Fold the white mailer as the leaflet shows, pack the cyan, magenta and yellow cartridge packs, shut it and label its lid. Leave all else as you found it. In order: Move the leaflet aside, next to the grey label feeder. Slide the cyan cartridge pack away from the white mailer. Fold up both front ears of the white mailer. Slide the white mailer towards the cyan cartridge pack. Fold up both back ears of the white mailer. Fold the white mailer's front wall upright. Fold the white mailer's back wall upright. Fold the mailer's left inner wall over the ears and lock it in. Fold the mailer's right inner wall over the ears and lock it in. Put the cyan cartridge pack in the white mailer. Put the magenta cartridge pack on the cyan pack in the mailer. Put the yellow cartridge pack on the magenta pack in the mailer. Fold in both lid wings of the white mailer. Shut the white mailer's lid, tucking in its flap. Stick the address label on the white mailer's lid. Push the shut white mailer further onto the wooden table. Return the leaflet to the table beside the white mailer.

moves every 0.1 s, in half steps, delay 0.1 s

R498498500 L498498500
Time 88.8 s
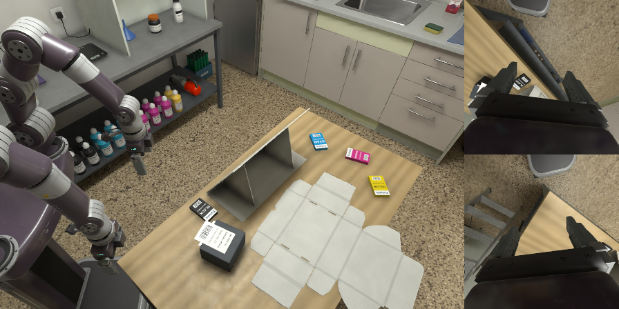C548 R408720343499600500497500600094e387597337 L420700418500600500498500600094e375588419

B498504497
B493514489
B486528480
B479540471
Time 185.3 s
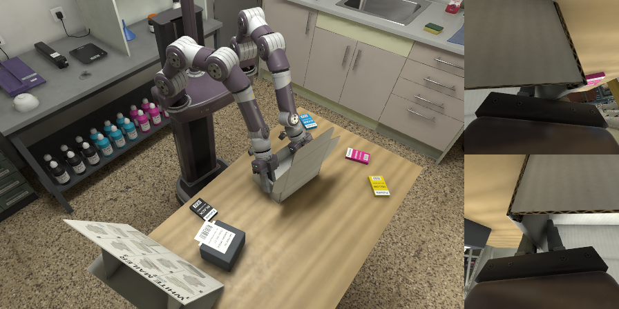C548 R531741417519584449576520562022e489634466 L577746454545585472576479561025e533642508

R501506496497500504494
R501514496497500504497
R501532496
R501544496
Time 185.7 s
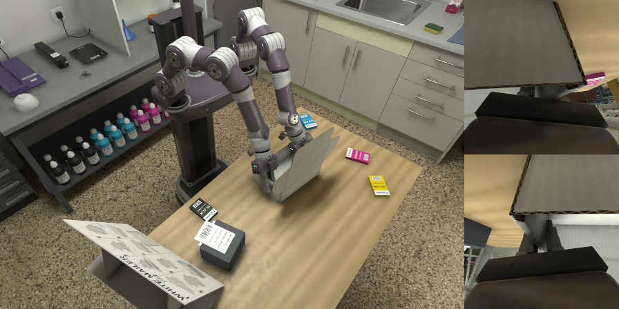C548 R531741417519584449576521562022e489634466 L577746454545585472576479561025e533642508

R500544498
R500538500499502506497
R500532500499502506500
R500526500499500506507
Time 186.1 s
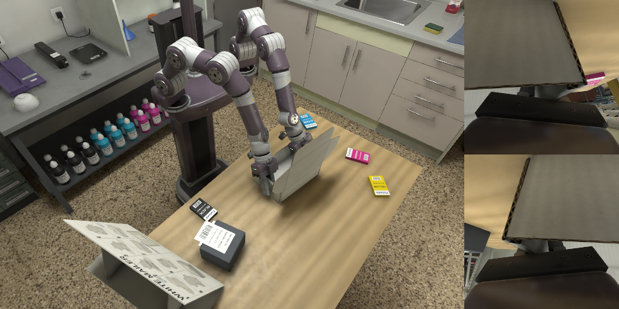C548 R530745417519584449576520562024e489638466 L577746454545585472576479561025e533642508

hold
R502522498495502503500
hold
hold
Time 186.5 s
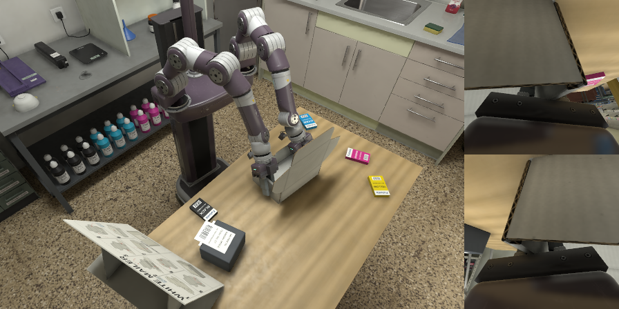C548 R530745417518584450576521562024e490638465 L577746454545585472576479561025e533642508

hold
hold
R502508498496500501517 L506512501499500494514
R502494500497502504522 L504500501501500496520
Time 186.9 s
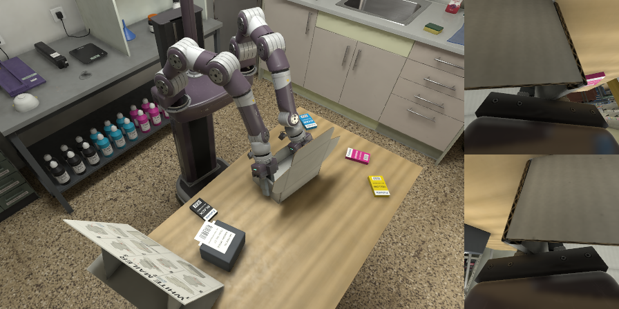C548 R530745417519584450576520562024e490638465 L577746454545585472576479561029e533642508

R501472504508506514500 L501480504509498504500
R498450510518508522500 L495460505518494511500
R490436512528510523500 L492442511525490519500
R481426513536512525500 L489434516528490523500
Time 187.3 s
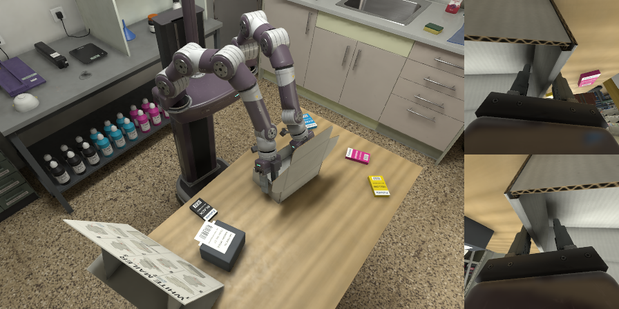C548 R530738418507590458576523561046e492631464 L576741455541590482576478561045e534636505

R475426516537500523500 L489434526528494527506
R464434520528476515503 L492438543525498531500
R450442519517454509500 L500452567519502528509
R442450520509440504500 L509474597510510522500
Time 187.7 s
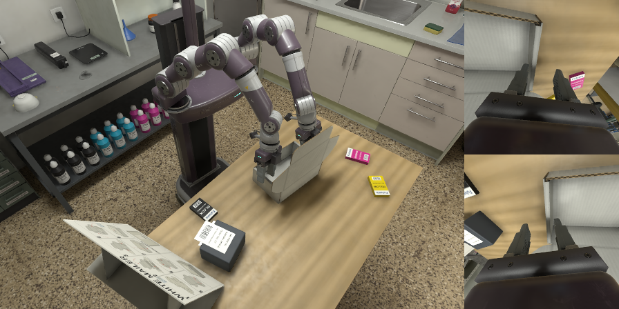C548 R524724421496597478567519572049e488620463 L576728461524597500578481560060e537624505

R438454519506434501500 L517490619503516515509
R436456519504432501500 L520498628502518513500
R436458519502430500500 L518500627502520513507
R436458519502430500500 L518504623502520513500
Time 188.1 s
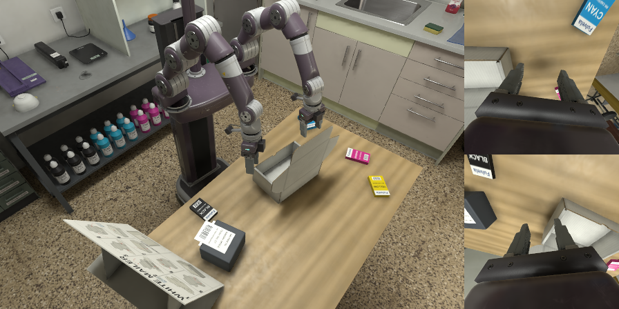C548 R511715425506598482525516595049e475608466 L579726485513599501586488550076e542616518

R447466515502444500500 L517512619502518513500
R470482509502470500500 L518522613500516510500
R491494503 L517530607500516510500
L518536605502516511500
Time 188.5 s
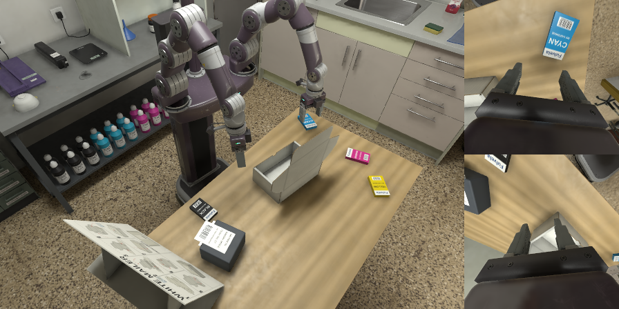C548 R503709428512598486493515599049e464601470 L583729510505600499592496538076e548612530

L513530584503514509500
L506514546
hold
L498498502
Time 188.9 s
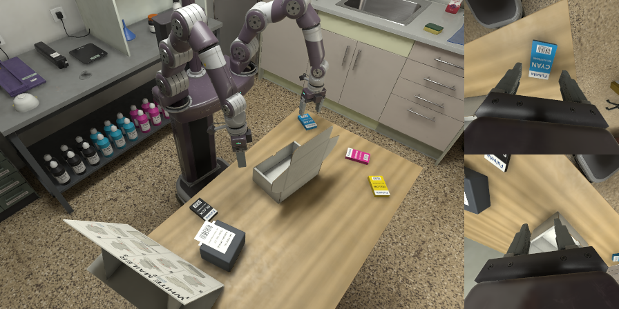C548 R503709428511598486494515599049e464601470 L586734524500600500595500531076e555615538

hold
hold
hold
R493498503 L499498504
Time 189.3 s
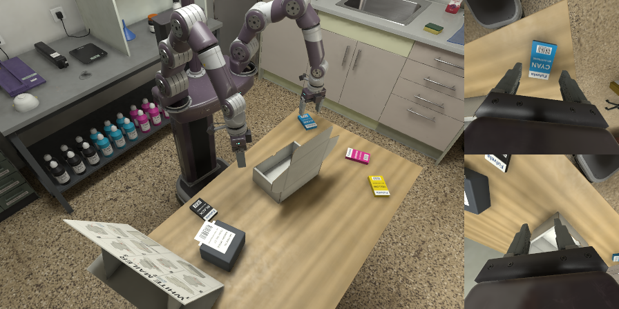C548 R503709428511598486494514599049e464601470 L586734523500600500595500531076e555615538

hold
hold
hold
hold
L498524500
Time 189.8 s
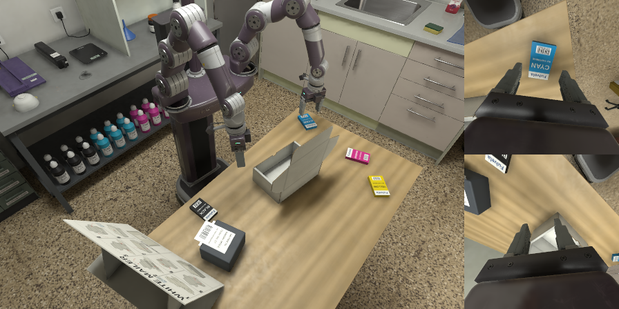C548 R502709428511598486494515599049e464601470 L586734524500600500595500531076e555615538

L496550499
L496560501
L494556501498500500496
L496542501
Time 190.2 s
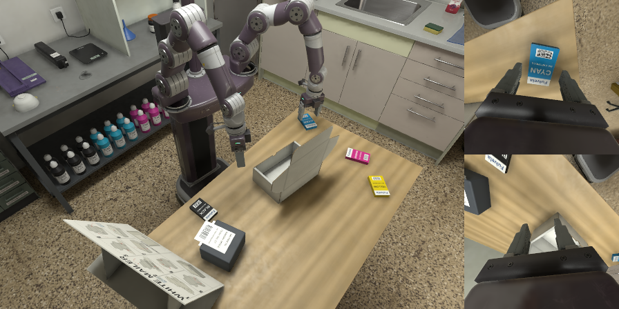C548 R502709428511598486494514599049e464601470 L585743524500600500595500531076e560621536

L498524502
L498510502500500498496
L498504500
L498502500500500500496
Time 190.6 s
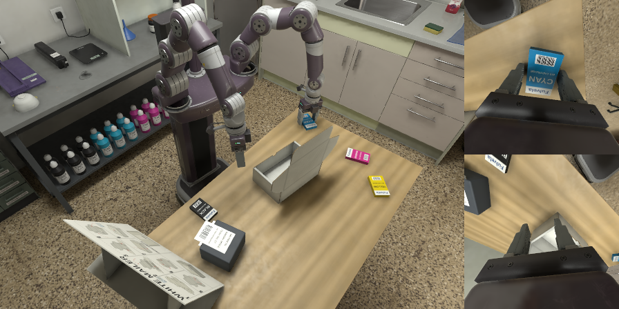C548 R502709428511598486494515599049e464601470 L585750524500600500595500531068e563626534

hold
L500498500500500500496
hold
L498498502500500500496
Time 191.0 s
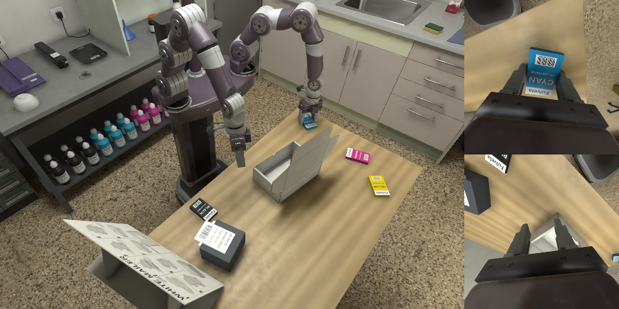C548 R502709428511598486494514599049e464601470 L585750524500600500595500531060e563626534

hold
L498498502500500500496
hold
L498498500500500500496
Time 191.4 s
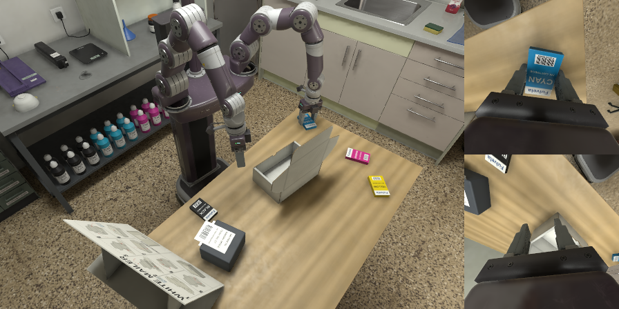C548 R502709428511598486494514599049e464601470 L585750524500600500595500531055e563626534

hold
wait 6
L496462501
L493428495
L483418472498496500500
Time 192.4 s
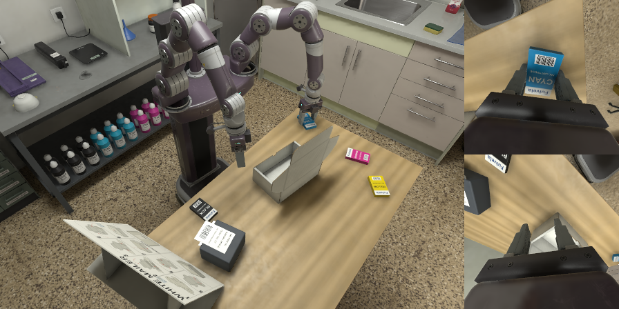C548 R503709428511598486494514599049e464601470 L585747524500600500595500531054e562624535

L473426444498492500500
L462434416498490500500
L456440396496488499500
L451442388496486499500
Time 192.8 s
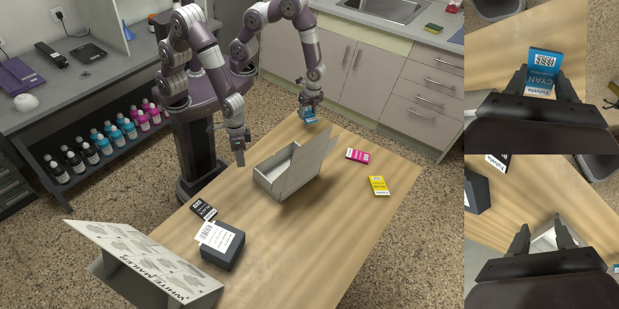C548 R502709428511598486494515599049e464601470 L580732513501600499594499535054e550613533

L451442388494484499500
L451448390494484499500
L452460394494486501500
L454482396496488501500
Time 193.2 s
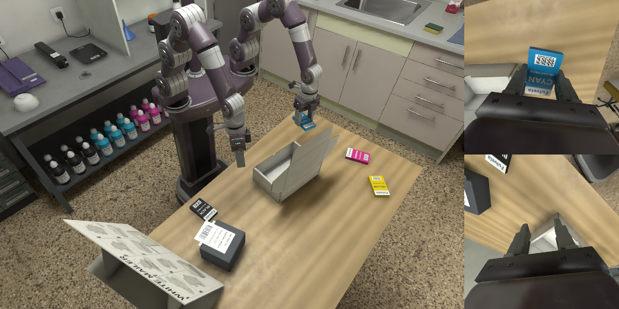C548 R502709428511598486494515599049e464601470 L571720489503600497589498546054e539609525

L455502398496488499500
L457512401494488499500
L458518405494488499500
L458522405494488499500
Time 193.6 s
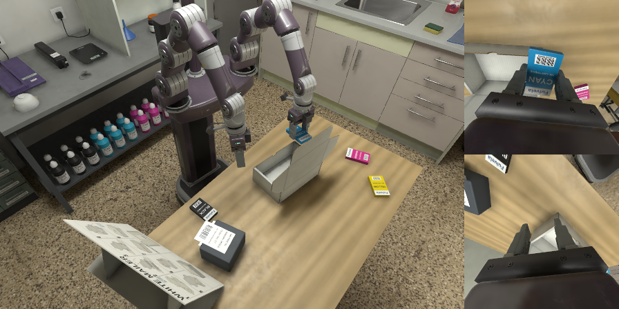C548 R502709428511598486494515599049e464601470 L562720468504600495585499553054e534613515

L457522403494488499500
L456522405496488499500
L459520411496490499500
L473512444496494499500
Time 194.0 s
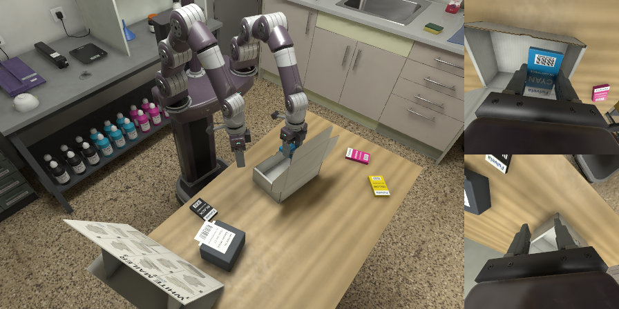C548 R502709428511598486494515599049e464601470 L553724447506600493579499561054e530623502

L489502480
L498498500
hold
hold
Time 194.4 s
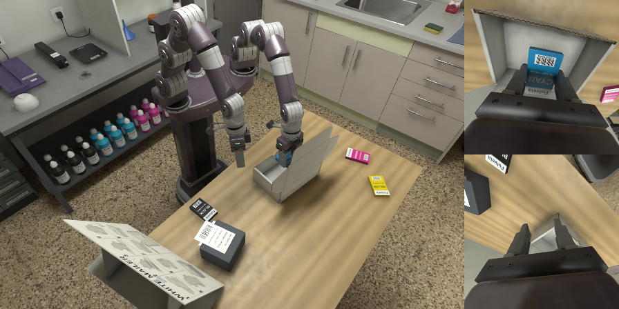C548 R502709428511598486494514599049e464601470 L550726440506599492578500563054e529627498

hold
hold
L502500502
hold
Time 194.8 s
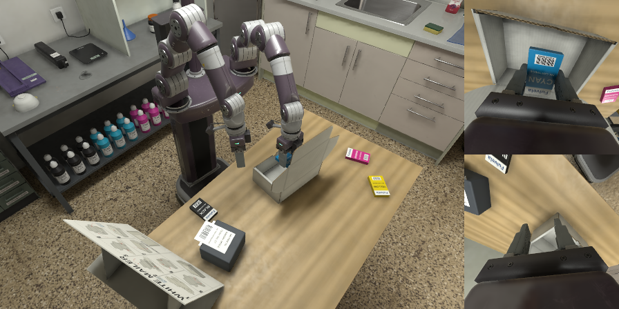C548 R502709428511598486494514599049e464601470 L550726440506599492578500563054e529627498

hold
hold
L500524502504500503500
L498550500505500505500
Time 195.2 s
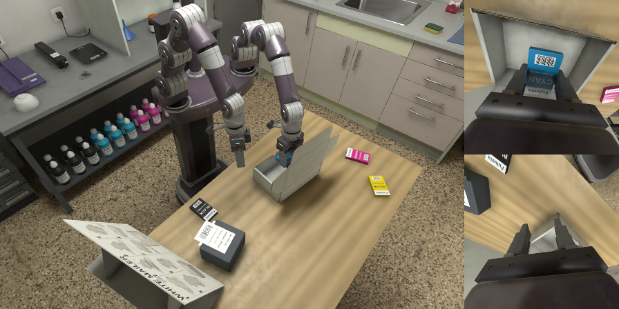C548 R502709428511598486494514599049e464601470 L550727440506600492578500563054e529627498

L500564500507500505500
L500564500507500505500
L498560502505500505500
L498554502505500505500
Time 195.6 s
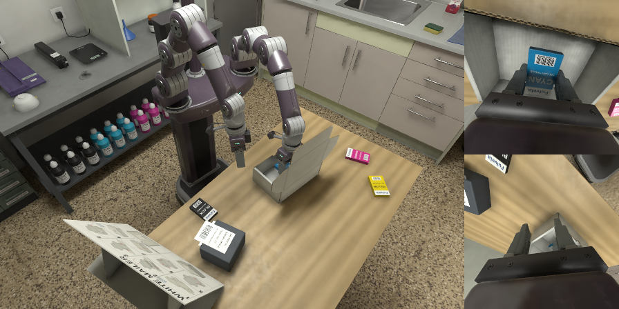C548 R502709428511598486494514599049e464601470 L550741440502600498578500563054e531637493

L500542502
L500528502500500500514
L500512502
L500502502
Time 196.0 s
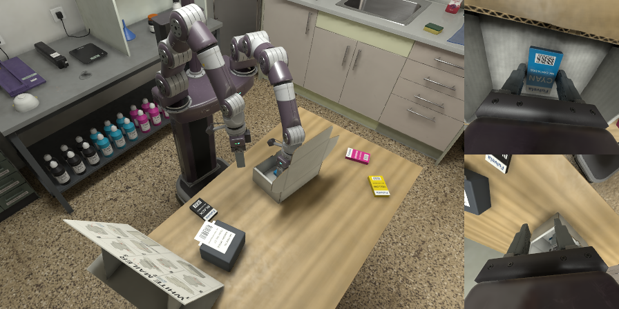C548 R502709428511598486494514599049e464601470 L550749440500600500578500563069e532645490

hold
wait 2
L500458502496500497500
L499416504491500494500
L501398506489500492500
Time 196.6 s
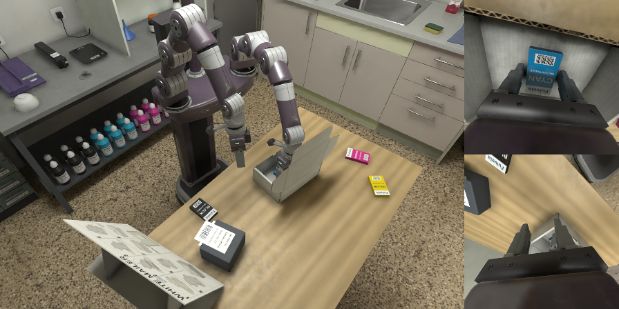C548 R502709428511598486494514599049e464601470 L550747440501600499578500563068e532643491

L508406512489498492503
L537432533493492493500
L571460559495486493500
L592482578495480493500
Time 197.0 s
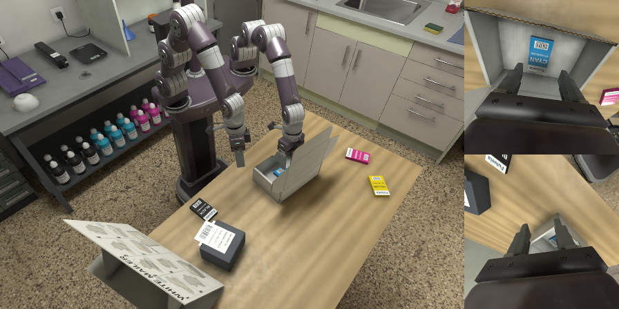C548 R502709428511598486494514599049e464601470 L553728442507599492576500565071e531627499

L602490588495478493500
L605492592497478493500
L606492590497478493504
L604496586497478493500
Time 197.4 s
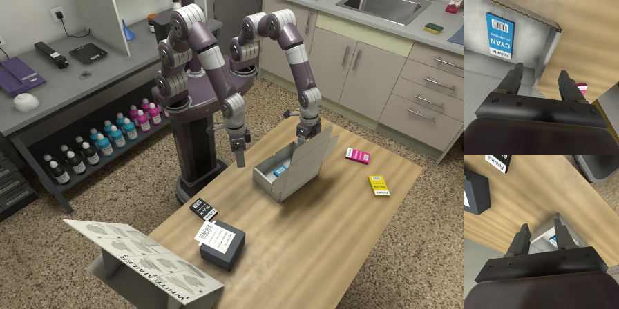C548 R502709428511598486494514599049e464601470 L574725459513599489566500575071e539620510

L606498576497478493500
L607506548497478493500
L609514518497478493500
L611522492497480491500
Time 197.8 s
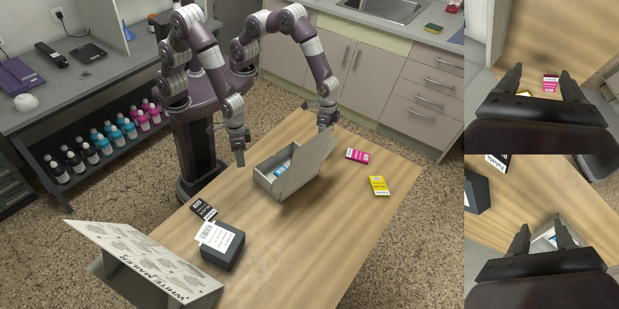C548 R502709428511598486494514599049e464601470 L596725474518598489553500585075e550621517

L612528478497480491500
L611528469495480493500
L603526470495482493500
L564516481
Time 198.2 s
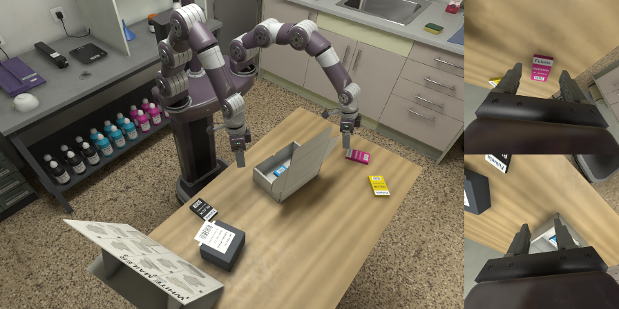C548 R502709428511598486494515599049e464601470 L620731470523597490540500592075e562636514

L523506494499496496500
hold
hold
hold
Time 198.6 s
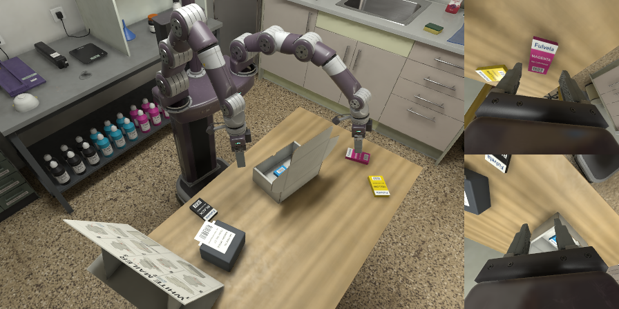C548 R502709428511598486494515599049e464601470 L628734468525596491535500594075e566644513

hold
L501522496500504500500
L503546494500508500500
L503560494500510500500
